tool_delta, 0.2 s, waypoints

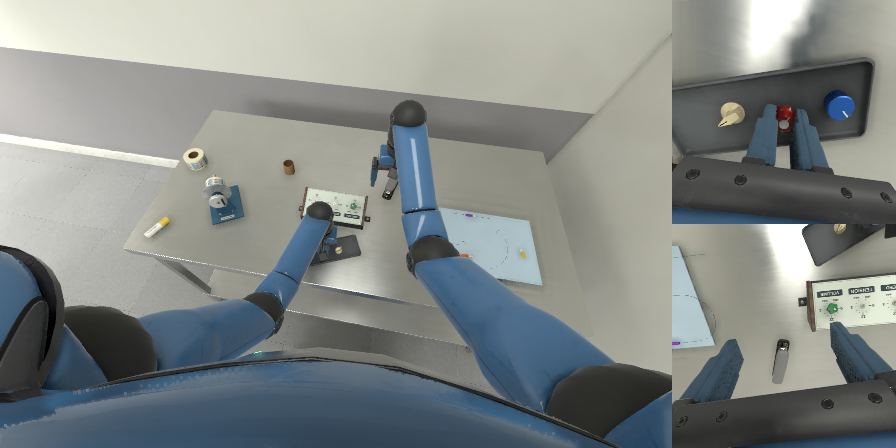R 162 624 519, 0 100 0, -99 0 10, 94. L -45 869 421, 0 100 0, -100 0 10, 19. Camera 891, 0 86 52, 100 0 0

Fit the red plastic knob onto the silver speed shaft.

R500500500 L498500488500500500482
